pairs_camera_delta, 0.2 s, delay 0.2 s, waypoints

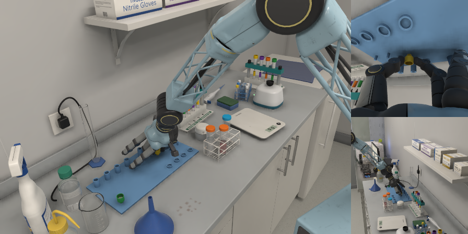R -71 126 1108, -19 54 82, -88 28 -39, 18, tips 0 -23 175, 30 114 166, 0 18 177, -30 119 162. Base. Camera 1592, -5 -87 -50

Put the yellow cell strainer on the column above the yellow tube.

position x=+21 y=-61 z=+6 rotation rx=-0.1 ry=-0.1 rz=+0.1 grip=-15 thumb thumb_x=+0 thumb_y=+10 thumb_z=-3 index index_x=+0 index_y=-8 index_z=+5 middle middle_x=+0 middle_y=-13 middle_z=-5 ring ring_x=+0 ring_y=-13 ring_z=+8 | base forward=+1 left=+0 turn_left=+0.1
